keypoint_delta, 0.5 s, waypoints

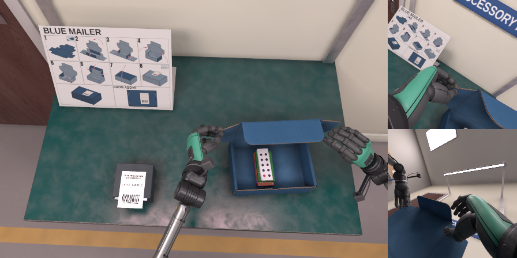R 380 856 344, -80 0 59, -22 -93 -30, 45, tips 15 18 124, 21 84 121, 4 74 125, -12 74 122, -28 72 110. L 71 864 368, 72 42 55, 60 1 -80, 0, tips 16 -43 123, 24 -54 125, 4 -59 124, -12 -59 121, -28 -55 109. Base. Camera 1848, 0 91 40, 100 0 0

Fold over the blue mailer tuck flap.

R539480499496539472528545547t500500500i500491504m500501500r499500500l500505500 L501501498499498503499498503t503472485i495517491m500507497r501504499l500500500 B500500500
